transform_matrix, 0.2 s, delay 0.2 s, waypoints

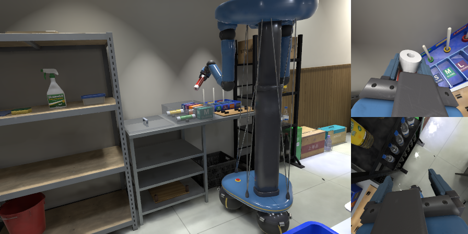R 433 -419 1055, 37 -21 -91, -50 -87 0, 94. L 535 320 1134, 82 19 -53, -19 -80 -57, 49. Base. Camera -1512 728 1234, 97 -5 -22, -7 -99 -7
right matrix: 0.786 -0.498 0.367 0.433 -0.451 -0.867 -0.211 -0.419 0.423 0.001 -0.906 1.055; gripper: 0.094
left matrix: 0.535 -0.189 0.823 0.535 -0.573 -0.797 0.190 0.320 0.620 -0.574 -0.535 1.134; gripper: 0.049
base: 0.000 0.000 0.000

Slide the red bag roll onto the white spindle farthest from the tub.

right matrix: 0.787 -0.498 0.364 0.433 -0.451 -0.867 -0.211 -0.420 0.420 0.002 -0.907 1.055
left matrix: 0.245 -0.059 0.968 0.598 -0.324 -0.946 0.025 0.229 0.914 -0.319 -0.250 1.167; gripper: 0.046
